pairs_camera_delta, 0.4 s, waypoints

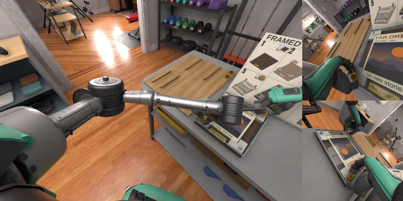R 493 50 531, 4 66 75, -92 -27 28, 29, tips 15 25 124, 24 69 125, 6 69 125, -10 40 66, -21 39 60. L 220 75 525, 4 66 75, 4 75 -66, 28, tips 16 -25 124, 24 -68 125, 7 -68 125, -10 -40 66, -21 -39 60. Base. Head 19 42. Camera 1296, -4 -66 -75

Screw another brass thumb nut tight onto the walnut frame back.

R: position x=+0 y=+2 z=-3 rotation rx=-0.1 ry=+0.2 rz=+0.1 grip=-10 thumb thumb_x=+0 thumb_y=+4 thumb_z=+0 index index_x=+0 index_y=-5 index_z=+0 middle middle_x=+1 middle_y=-6 middle_z=+0 ring ring_x=+0 ring_y=+0 ring_z=+0 little little_x=+0 little_y=+0 little_z=+0 | L: position x=+0 y=+0 z=+1 rotation rx=+0.0 ry=-0.1 rz=+0.2 grip=-13 thumb thumb_x=-1 thumb_y=-5 thumb_z=+0 index index_x=+0 index_y=+8 index_z=+0 middle middle_x=+0 middle_y=+5 middle_z=+0 ring ring_x=+0 ring_y=+0 ring_z=+0 little little_x=+0 little_y=+0 little_z=+0 | base forward=+0 left=+0 turn_left=+0.0 | head pan=+0.0 tilt=-0.1
